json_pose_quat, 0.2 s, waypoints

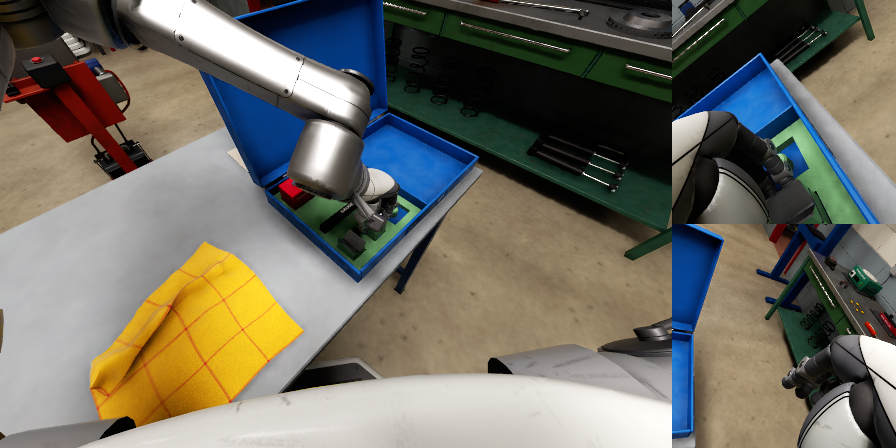R 467 -488 1218, 0 0 -100, 100 0 0, 104, tips 9 -10 133, 25 112 135, 7 113 135, -11 113 131. L 417 -127 861, -1 0 -100, -60 80 0, 29, tips 15 -27 134, 26 -72 135, 6 -72 136, -11 -47 60. Base. Head -8 54. Camera 127 -13 1271, 58 -8 -81, -14 -99 0
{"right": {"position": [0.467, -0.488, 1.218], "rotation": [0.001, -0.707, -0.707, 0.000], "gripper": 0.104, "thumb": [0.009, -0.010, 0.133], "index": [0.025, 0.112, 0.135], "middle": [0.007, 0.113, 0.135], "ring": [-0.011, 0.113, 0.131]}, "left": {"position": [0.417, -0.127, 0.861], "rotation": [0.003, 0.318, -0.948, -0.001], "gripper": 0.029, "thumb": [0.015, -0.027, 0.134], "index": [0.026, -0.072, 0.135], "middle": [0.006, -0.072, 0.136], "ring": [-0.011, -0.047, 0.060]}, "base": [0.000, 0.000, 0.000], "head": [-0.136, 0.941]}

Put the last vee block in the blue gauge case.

{"right": {"position": [0.467, -0.487, 1.218]}, "left": {"position": [0.416, -0.128, 0.858], "rotation": [0.002, 0.315, -0.949, 0.003], "gripper": 0.014, "thumb": [0.014, -0.055, 0.125], "index": [0.023, -0.059, 0.131], "middle": [0.006, -0.058, 0.130], "ring": [-0.011, -0.046, 0.060]}, "head": [-0.138, 0.939]}
